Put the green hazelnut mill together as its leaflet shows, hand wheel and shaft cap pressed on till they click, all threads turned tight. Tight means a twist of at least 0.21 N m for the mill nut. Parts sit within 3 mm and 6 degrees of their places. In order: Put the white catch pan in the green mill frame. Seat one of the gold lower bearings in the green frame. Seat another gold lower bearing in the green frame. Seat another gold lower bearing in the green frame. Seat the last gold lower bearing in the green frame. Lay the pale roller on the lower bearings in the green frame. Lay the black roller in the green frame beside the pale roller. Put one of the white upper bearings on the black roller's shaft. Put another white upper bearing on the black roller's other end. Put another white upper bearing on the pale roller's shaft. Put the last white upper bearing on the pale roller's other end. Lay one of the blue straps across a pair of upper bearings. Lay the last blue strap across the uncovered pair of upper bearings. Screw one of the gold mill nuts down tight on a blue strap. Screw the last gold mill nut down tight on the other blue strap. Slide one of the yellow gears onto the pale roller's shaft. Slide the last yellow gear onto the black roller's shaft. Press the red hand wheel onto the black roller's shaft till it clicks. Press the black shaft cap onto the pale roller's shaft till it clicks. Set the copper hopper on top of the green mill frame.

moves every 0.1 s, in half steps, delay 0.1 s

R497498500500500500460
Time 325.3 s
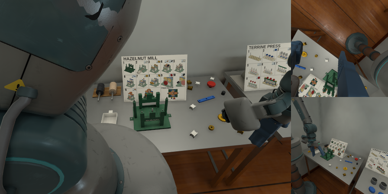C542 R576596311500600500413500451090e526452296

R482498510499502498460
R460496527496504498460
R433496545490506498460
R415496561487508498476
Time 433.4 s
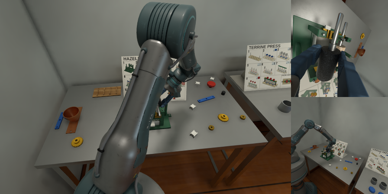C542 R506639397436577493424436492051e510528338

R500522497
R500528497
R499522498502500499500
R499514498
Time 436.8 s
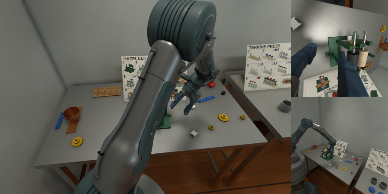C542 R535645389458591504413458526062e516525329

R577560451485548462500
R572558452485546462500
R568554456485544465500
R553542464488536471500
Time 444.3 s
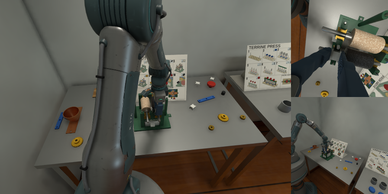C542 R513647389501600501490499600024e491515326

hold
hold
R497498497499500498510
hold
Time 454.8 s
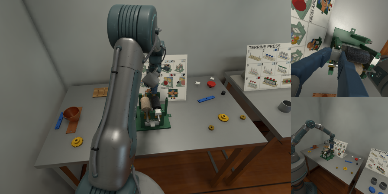C542 R510642420499599486510487401024e492531348

hold
hold
R499498498
hold
R499502498
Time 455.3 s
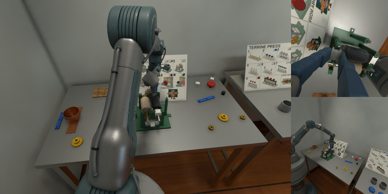C542 R510642420499599486510486401024e492531348

R499502498
R500502497
R502498496
hold
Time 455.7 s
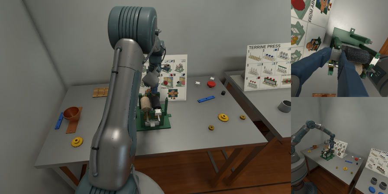C542 R510643420499599486510486401024e492531348

R499498496
R493498495
R492498494
hold
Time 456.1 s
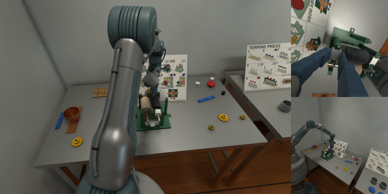C542 R510643419499599486510486401024e492531348

R498498494
R499498496
R500500497
R500502497508500501500
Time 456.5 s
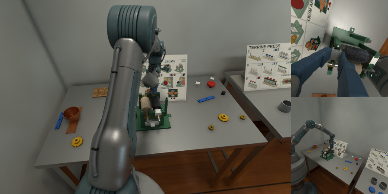C542 R510643419499599486510486401024e492531348

R500506497514500501500
R500506497517500501500
R499506498514500501500
R500502500508500501500
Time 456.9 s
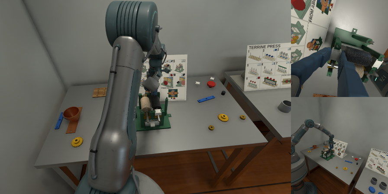C542 R510645419498600496510496401024e492528345

hold
hold
R499506498503500500500
R499514498506500500500
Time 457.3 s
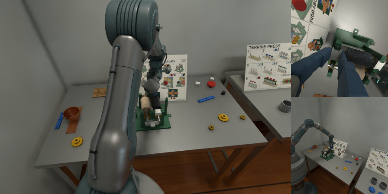C542 R510645419498600498510498400024e492527344

hold
R499502498
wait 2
R499498498500500500510
hold
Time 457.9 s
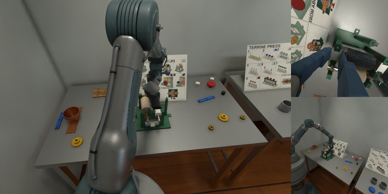C542 R510648419497600500510500400024e492527344

hold
hold
hold
hold
hold
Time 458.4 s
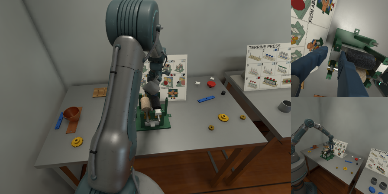C542 R510648419497600500510500400034e492527344

hold
R497474497
R496450498
R485436510501504502500
R473442527500508503500
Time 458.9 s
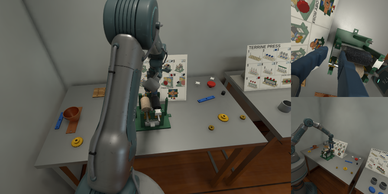C542 R510641419497600500509500400034e492526342

R459462547501512504500
R451480559501514507500
R456492552501512507500
R468494536501508504500
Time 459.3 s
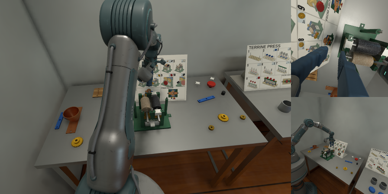C542 R501635429494600501500501400034e489527344

R482494516501504502500
R493494504501502502500
hold
hold
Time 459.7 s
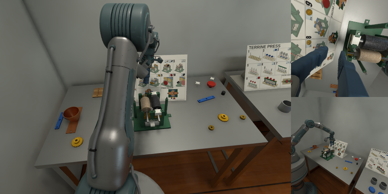C542 R498634433492600501498501400034e488530347

hold
hold
B500496500
B500488500
B500479500
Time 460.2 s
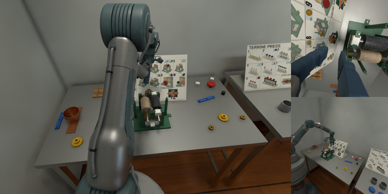C542 R498634433492600501498501400034e488530347

R503498497 B500470501
B500462501
B500455501
B500449501
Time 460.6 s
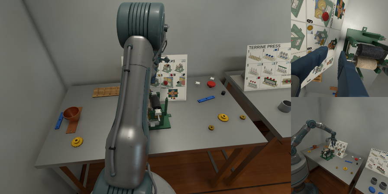C542 R512634434492600501498501400034e504529349

B500442501
B500437501
B499433501
B499430501
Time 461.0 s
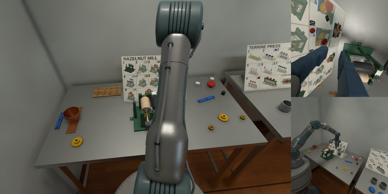C542 R532634437492600501498501400034e523529351

B500427501
B500426501
B500426501
B500428501
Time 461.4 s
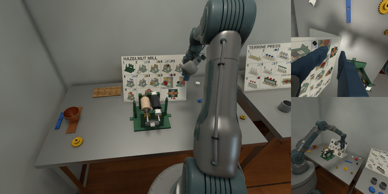C542 R562634440492600501498501400034e552529354

B500430501
B500434501
B500438501
B500443501
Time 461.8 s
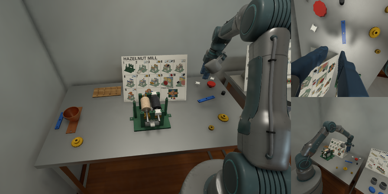C542 R594634443492600501499501400034e587529358

B500449501
B500457501
B499464500
B499472500
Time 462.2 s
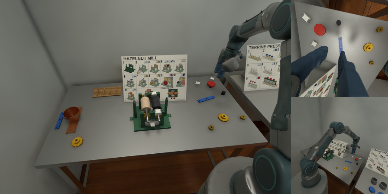C542 R612634445492600501499501400034e602529359

B500481500
B500490500
hold
hold
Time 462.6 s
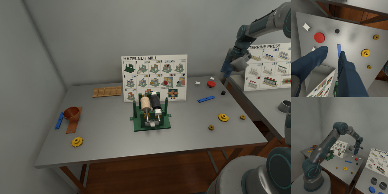C542 R621634446492600501499501400034e611529360

hold
hold
R488512513501504502506
R471528531501508504500
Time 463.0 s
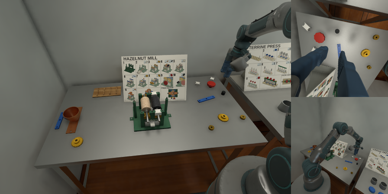C542 R620634446492600501499501400034e611530361

R457546548500512506500
R451552556500514506500
R447556560501516507500
R447556560502516509500
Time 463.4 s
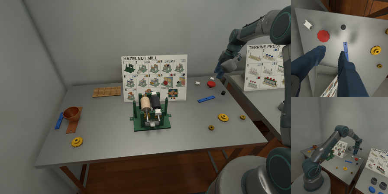C542 R613643455489599501491500400040e609538369

R447556560504516507500
R448556562504516507500
R448554559501516507500
R453550555501516507500
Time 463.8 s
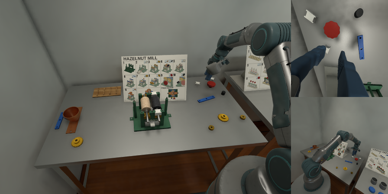C542 R601657470483599504478500402040e605557381

R463538543502512506500
R474524528504508505500
R488510513
R495502504
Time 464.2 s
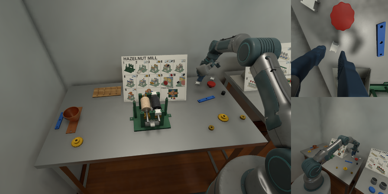C542 R594664478480598505471499404040e603566385

hold
R499498498
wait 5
R502496496
hold
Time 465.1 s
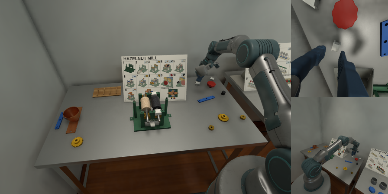C542 R594665479480598506471500404040e603567386

hold
hold
R502522499500508500500
R502546499500512500500
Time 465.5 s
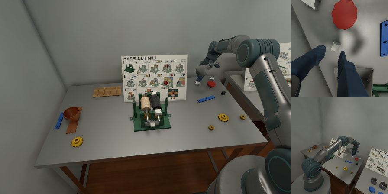C542 R594665479480598506471500404040e603567386

R500556500500510500500
R500542500
R500522500
R502506499
